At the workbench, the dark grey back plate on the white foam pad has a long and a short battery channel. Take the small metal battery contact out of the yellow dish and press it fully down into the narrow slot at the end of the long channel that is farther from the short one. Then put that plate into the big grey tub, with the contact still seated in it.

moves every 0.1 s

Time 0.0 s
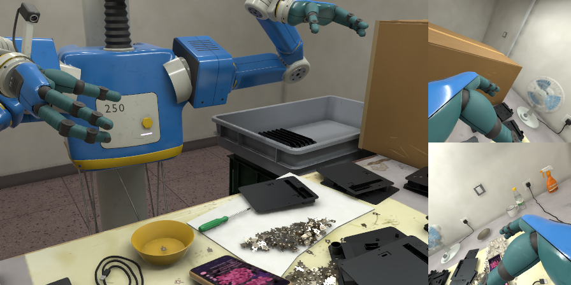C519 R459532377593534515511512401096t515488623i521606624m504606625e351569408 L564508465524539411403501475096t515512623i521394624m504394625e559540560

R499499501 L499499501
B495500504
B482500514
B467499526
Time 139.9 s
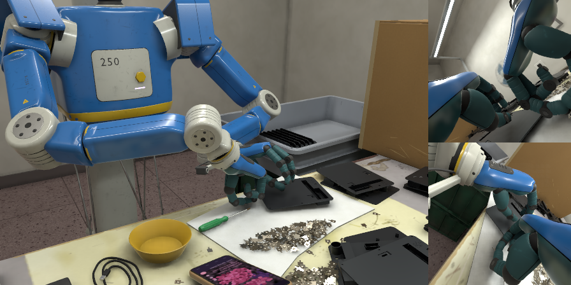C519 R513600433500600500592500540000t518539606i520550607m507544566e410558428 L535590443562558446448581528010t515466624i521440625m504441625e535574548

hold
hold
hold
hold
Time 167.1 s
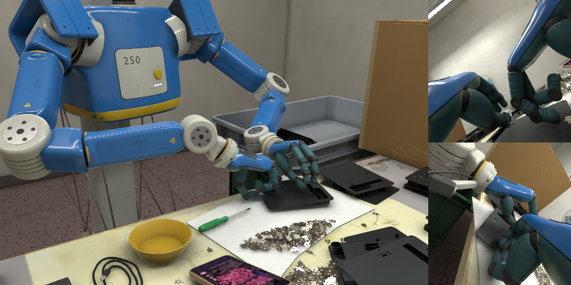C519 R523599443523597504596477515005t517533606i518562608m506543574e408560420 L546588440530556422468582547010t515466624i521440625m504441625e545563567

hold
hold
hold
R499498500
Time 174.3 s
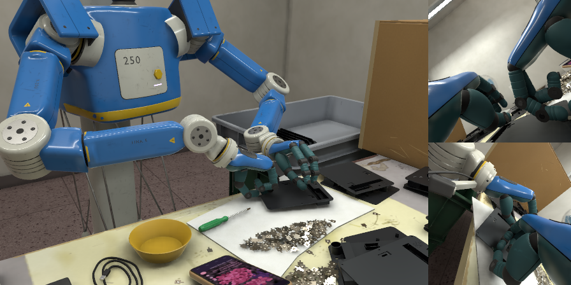C519 R523599443523597504596477514000t517537606i519554608m506543573e408559420 L546588440530556422468582547010t515466624i521440625m504441625e545563567

hold
hold
Rt501503499i501497499m500500499
Rm500500497
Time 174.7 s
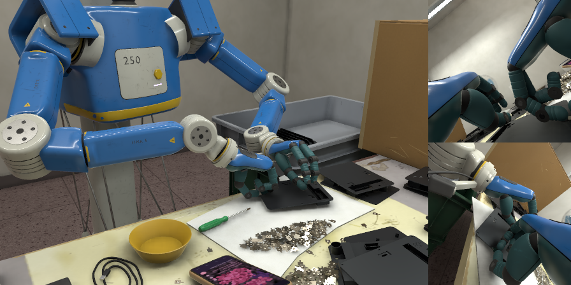C519 R523599443523597504596477514000t517537606i519553607m506543572e408559420 L546588440530556422468582547010t515466624i521440625m504441625e545563567

hold
Rt500503499i500497499m500500497
Ri500497498m500500497
Rm500500497
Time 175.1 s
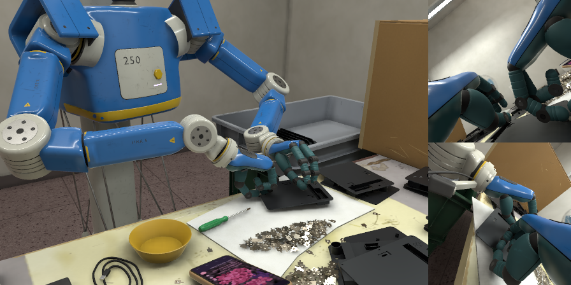C519 R523599443523597504596477514000t517537606i519553608m506543568e408559420 L546588440530556422468582547010t515466624i521440625m504441625e545563567

hold
Rm500501498
hold
hold
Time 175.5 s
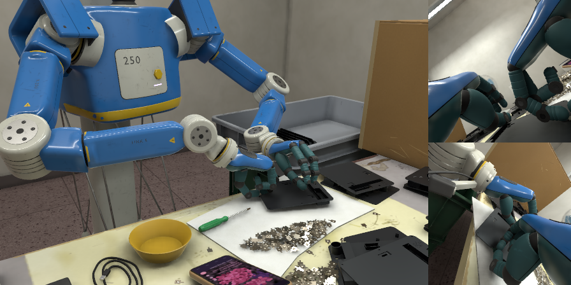C519 R523599443523597504596477514000t517537606i519553608m507544566e408559420 L546588440530556422468582547010t515466624i521440625m504441625e545563567

hold
hold
hold
hold
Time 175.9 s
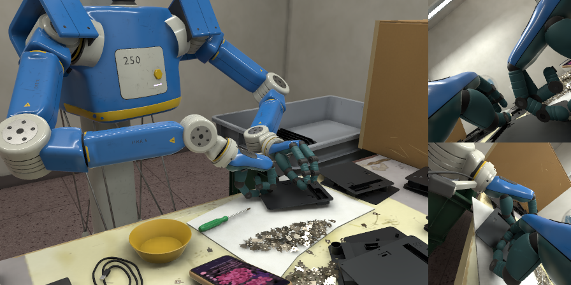C519 R523599443523597504596477514000t517537606i519553608m507544566e408559420 L546588440530556422468582547010t515466624i521440625m504441625e545563567

hold
hold
hold
R499497500
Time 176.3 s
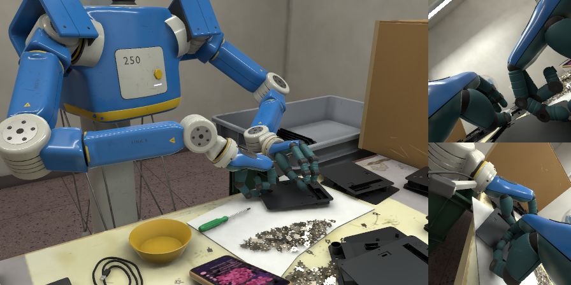C519 R523599443523597504596477514000t517537606i519553608m507544566e408559420 L546588440530556422468582547010t515466624i521440625m504441625e545563567

hold
R500497501
R501497501
R502497501
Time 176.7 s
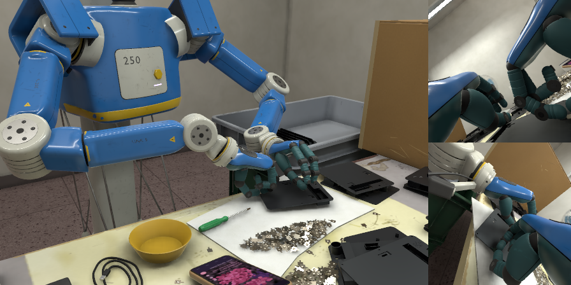C519 R523598443523597504596477514000t517537606i519553608m507544566e408559420 L546588440530556422468582547010t515466624i521440625m504441625e545563567

hold
R501498501
R501498501
R502498501
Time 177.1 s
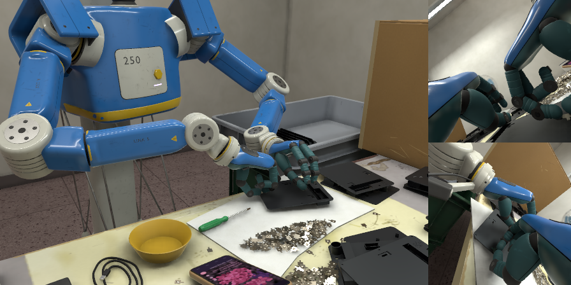C519 R524598443523597504596477514000t517537606i519553608m507544566e409559420 L546588440530556422468582547010t515466624i521440625m504441625e545563567

R502498501
hold
hold
hold
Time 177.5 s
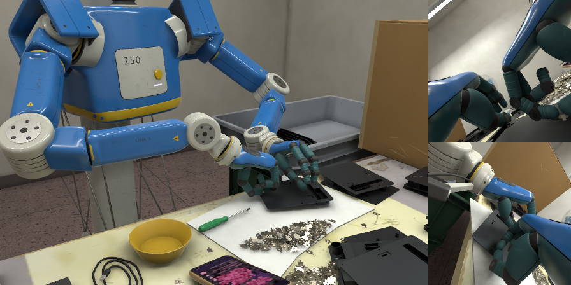C519 R525598443523597504596477514000t517537606i519553608m507544566e409559420 L546588440530556422468582547010t515466624i521440625m504441625e545563567

hold
hold
hold
hold
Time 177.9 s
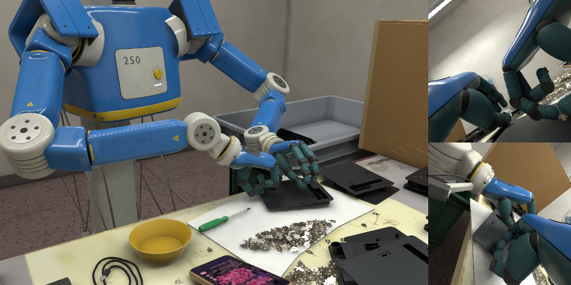C519 R525598443523597504596477514000t517537606i519553608m507544566e409559420 L546588440530556422468582547010t515466624i521440625m504441625e545563567

hold
hold
hold
hold
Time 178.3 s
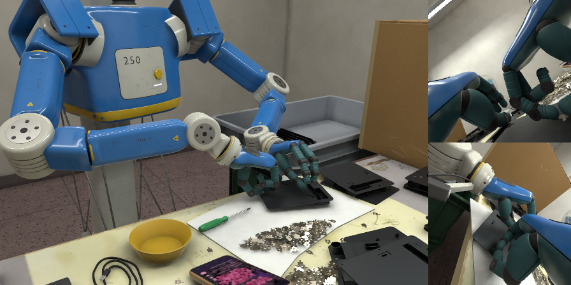C519 R525598443523597504596477514000t517537606i519553608m507544566e409559420 L546588440530556422468582547010t515466624i521440625m504441625e545563567

hold
hold
hold
hold
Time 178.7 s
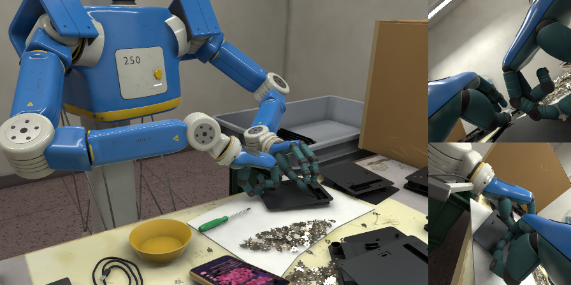C519 R525598443523597504596477514000t517537606i519553608m507544566e409559420 L546588440530556422468582547010t515466624i521440625m504441625e545563567

hold
hold
hold
hold
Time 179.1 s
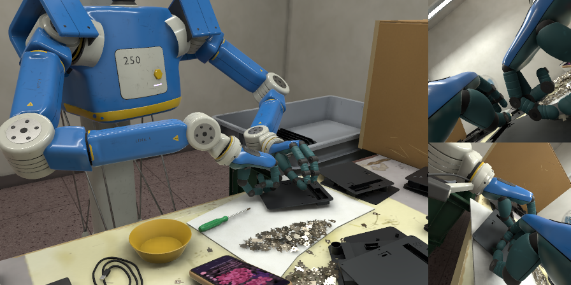C519 R525598443523597504596477514000t517537606i519553608m507544566e409559420 L546588440530556422468582547010t515466624i521440625m504441625e545563567

hold
hold
hold
hold
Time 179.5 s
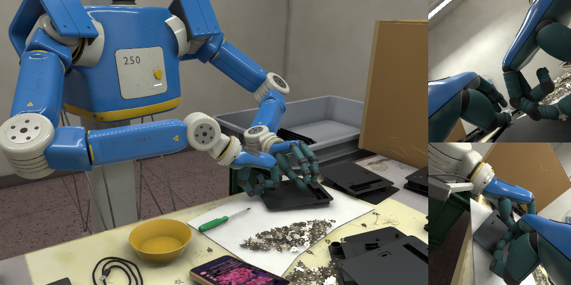C519 R525598443523597504596477514000t517537606i519553608m507544566e409559420 L546588440530556422468582547010t515466624i521440625m504441625e545563567

hold
hold
hold
hold
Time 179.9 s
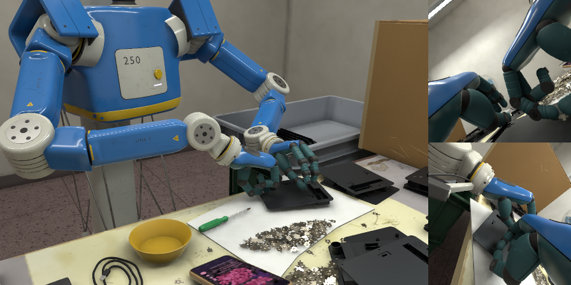C519 R525598443523597504596477514000t517537606i519553608m507544566e409559420 L546588440530556422468582547010t515466624i521440625m504441625e545563567

hold
hold
hold
hold
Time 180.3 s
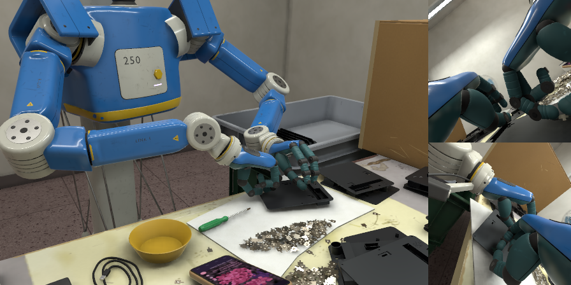C519 R525598443523597504596477514000t517537606i519553608m507544566e409559420 L546588440530556422468582547010t515466624i521440625m504441625e545563567

hold
hold
hold
hold
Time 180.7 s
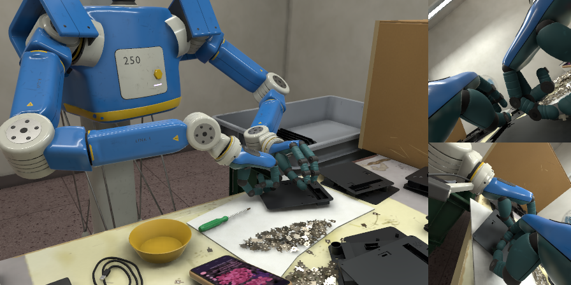C519 R525598443523597504596477514000t517537606i519553608m507544566e409559420 L546588440530556422468582547010t515466624i521440625m504441625e545563567

hold
hold
hold
hold
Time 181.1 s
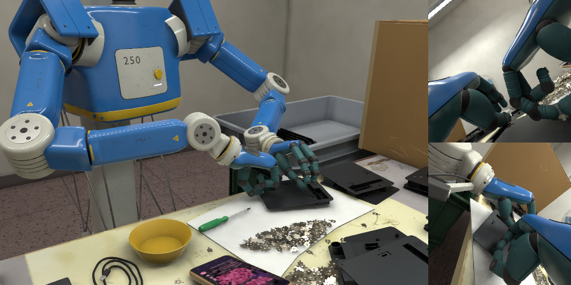C519 R525598443523597504596477514000t517537606i519553608m507544566e409559420 L546588440530556422468582547010t515466624i521440625m504441625e545563567

hold
hold
hold
hold
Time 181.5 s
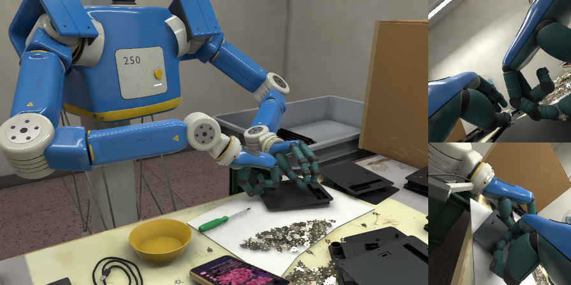C519 R525598443523597504596477514000t517537606i519553608m507544566e409559420 L546588440530556422468582547010t515466624i521440625m504441625e545563567

hold
hold
hold
hold
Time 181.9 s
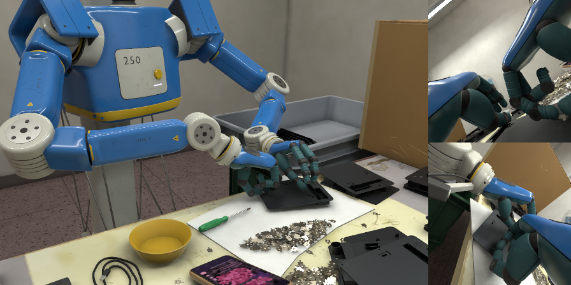C519 R525598443523597504596477514000t517537606i519553608m507544566e409559420 L546588440530556422468582547010t515466624i521440625m504441625e545563567

hold
hold
hold
hold
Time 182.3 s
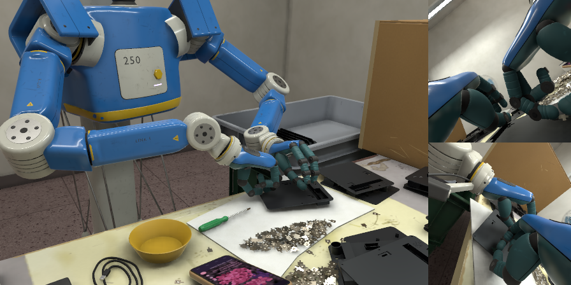C519 R525598443523597504596477514000t517537606i519553608m507544566e409559420 L546588440530556422468582547010t515466624i521440625m504441625e545563567

hold
hold
hold
hold
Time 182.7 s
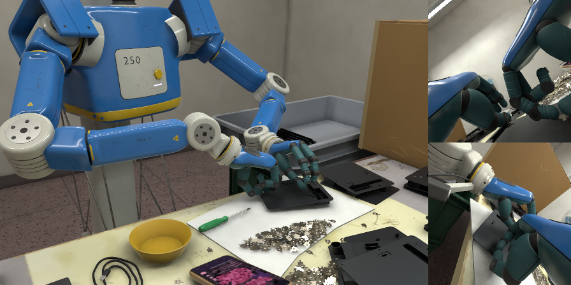C519 R525598443523597504596477514000t517537606i519553608m507544566e409559420 L546588440530556422468582547010t515466624i521440625m504441625e545563567

hold
hold
hold
hold
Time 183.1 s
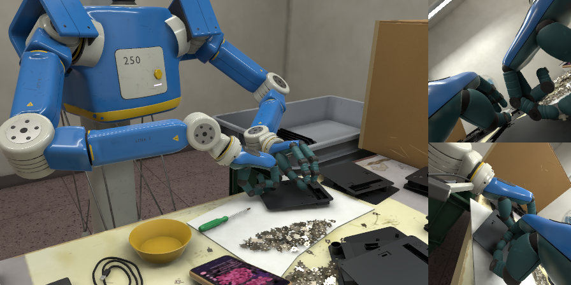C519 R525598443523597504596477514000t517537606i519553608m507544566e409559420 L546588440530556422468582547010t515466624i521440625m504441625e545563567

hold
hold
hold
hold
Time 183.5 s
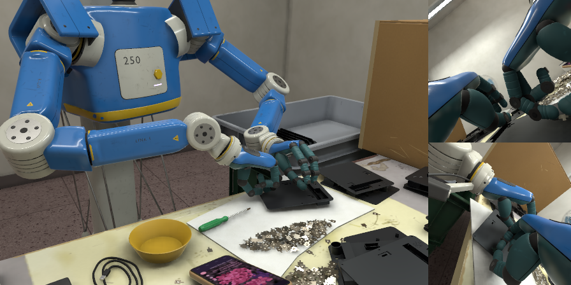C519 R525598443523597504596477514000t517537606i519553608m507544566e409559420 L546588440530556422468582547010t515466624i521440625m504441625e545563567

hold
hold
hold
hold
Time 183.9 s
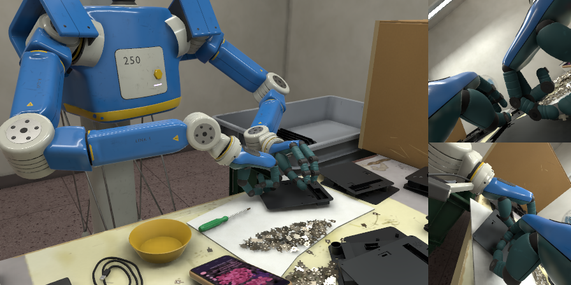C519 R525598443523597504596477514000t517537606i519553608m507544566e409559420 L546588440530556422468582547010t515466624i521440625m504441625e545563567

hold
hold
hold
hold
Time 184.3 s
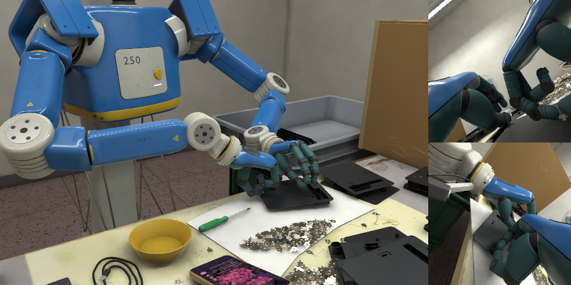C519 R525598443523597504596477514000t517537606i519553608m507544566e409559420 L546588440530556422468582547010t515466624i521440625m504441625e545563567

hold
hold
hold
hold
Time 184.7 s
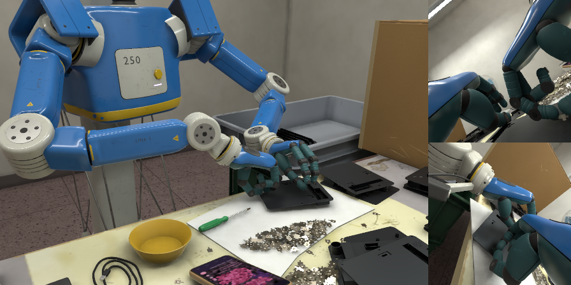C519 R525598443523597504596477514000t517537606i519553608m507544566e409559420 L546588440530556422468582547010t515466624i521440625m504441625e545563567

hold
hold
hold
hold
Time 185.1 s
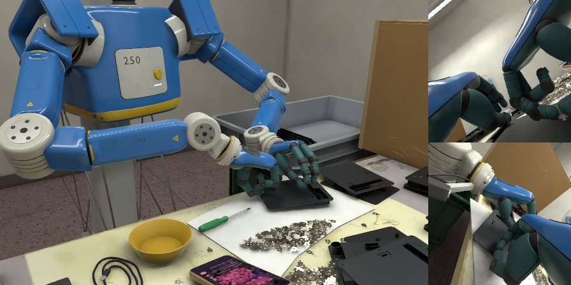C519 R525598443523597504596477514000t517537606i519553608m507544566e409559420 L546588440530556422468582547010t515466624i521440625m504441625e545563567

L501488501
L504476503
L508461504e514478505
L511453504e517471505
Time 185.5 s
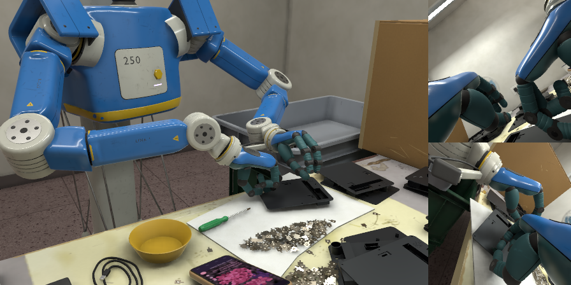C519 R525598443523597504596477514000t517537606i519553608m507544566e409559420 L548580441530556422468582547010t515466624i521440625m504441625e548559569

L514444503e519465504
L516441502e518462503
R500497502495501499500 L517440501e516460502
R500496503490502499500 L518440500e514459502
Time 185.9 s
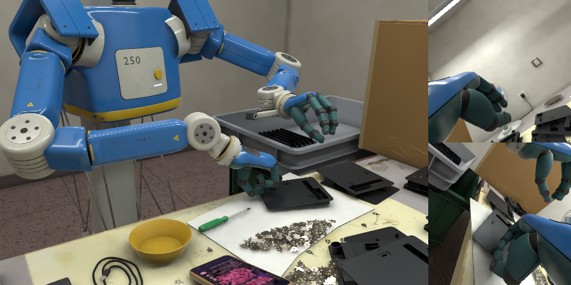C519 R525598443523597501596477515000t517537606i519553608m507544566e410559420 L554557441530556422468582547010t515466624i521440625m504441625e555544570

R501495505486503498500 L516443501e512460502
R501495504484503498500 L514449501e509465502
R502495504483503498500 L511460501e506472502
R502495504484504498500 L508472500
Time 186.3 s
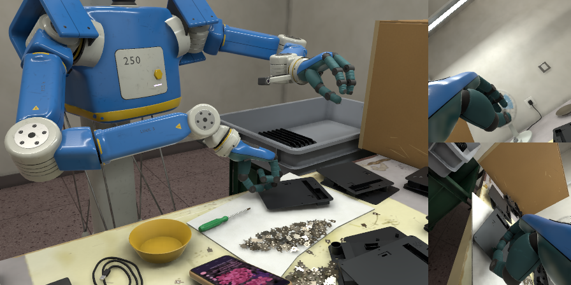C519 R526596444525595480596478516000t517537606i519553608m507544566e412562422 L561538441529556422468582547010t515466624i521440625m504441625e559529571

R502495504484504498500 L503485500
R501495504484503498500
R501496504483503498500
R501496505483503498500
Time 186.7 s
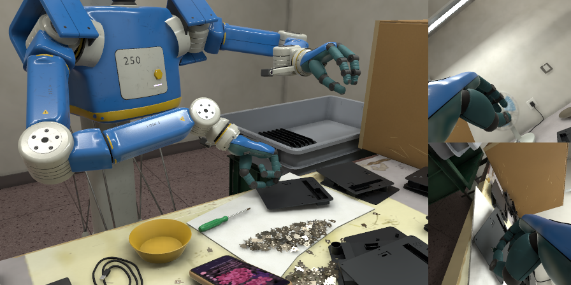C519 R527595444525587458597479516000t517537606i519553608m507544566e416565425 L562534441530556422468582547010t515466624i521440625m504441625e559527571

R502496504484503498500
R502496504484503498500
R502497504484503498500
R502497505483504498500
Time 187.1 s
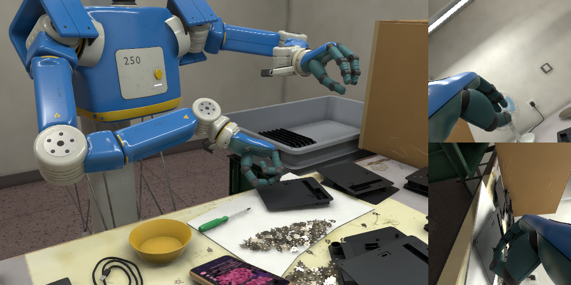C519 R528593445525575439597481516000t517537606i519553608m507544566e420568429 L562534441530556422468582547010t515466624i521440625m504441625e559527571

R502497505483504498500e515502508
R502497505483503498500
R502498504484503498500
R502498505484503499500
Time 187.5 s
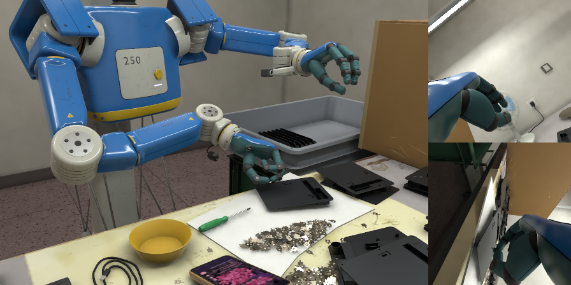C519 R529592446523558422597482516000t517537606i519553608m507544566e426569432 L562534441530556422468582547010t515466624i521440625m504441625e559527571

R503498505484503499500
R503498505484503498500
R503499505484503498500
R503499505484503498500
